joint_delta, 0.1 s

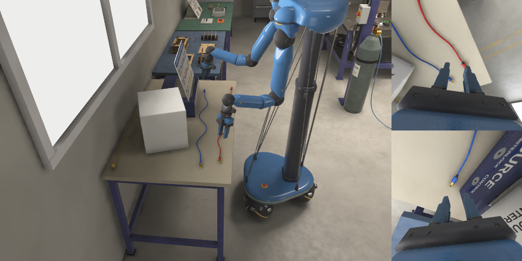R joints 15 19 83 0 -90 27, 581 -355 137, 21 -6 -98, 66 74 9, 34. L joints 27 -5 112 -5 -97 20, 393 398 129, 12 16 -98, -75 66 1, 34. Torso joints 789. Base. Camera 301 1937 1269, 13 -80 -58, -99 -13 -4

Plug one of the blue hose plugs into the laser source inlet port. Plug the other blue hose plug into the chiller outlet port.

R473474498446567676500 L493567388442566665500 B500500500
